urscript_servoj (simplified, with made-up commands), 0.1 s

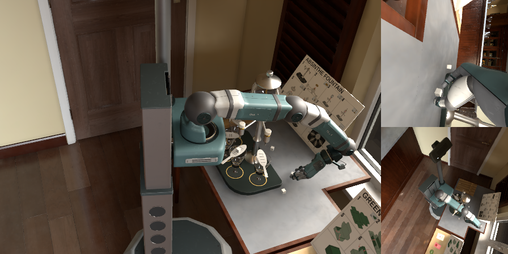R joints -5 91 45 100 121, 493 58 20, -53 47 -71, -67 -74 0, 18, tips 15 24 124, 15 70 125, 7 43 75. Torso joints 706. Base. Camera -116 -1144 1415, 9 73 -67, 100 -9 4
servoj([-0.0836, 1.5872, 0.7853, 1.7420, 2.1123])
rq_move(207)
set_thumb([0.015, 0.024, 0.124])
set_index([0.015, 0.070, 0.125])
set_middle([0.007, 0.043, 0.075])
set_torso([0.706])
set_base([0.000, 0.000, 0.0000])

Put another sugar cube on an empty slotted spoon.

servoj([-0.0873, 1.5875, 0.7957, 1.7307, 2.1139])
set_thumb([0.016, 0.024, 0.124])
set_middle([0.007, 0.043, 0.074])
set_base([0.000, 0.000, 0.0001])
